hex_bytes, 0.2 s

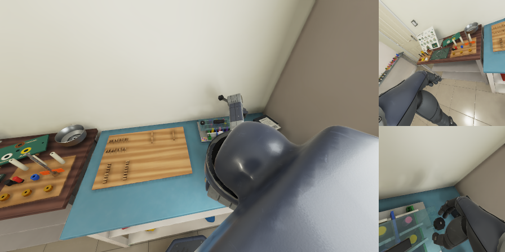R 305 601 680, 0 100 -1, 72 0 70, 43, tips 15 18 125, 24 76 126, 6 76 125, -10 40 66, -22 39 59. L -497 318 -193, 0 100 0, 79 0 -62, 96, tips 15 12 123, 21 -106 124, 4 -106 125, -13 -107 122, -28 -104 102. Base. Head -52 44. Camera 692, 0 70 72, 100 0 0

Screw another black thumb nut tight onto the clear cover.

7FF8008067F580255B8D7800800800800800800800800800800800800800800800800800800800800800000800800800800800800800800800800800800800800800800800800800800
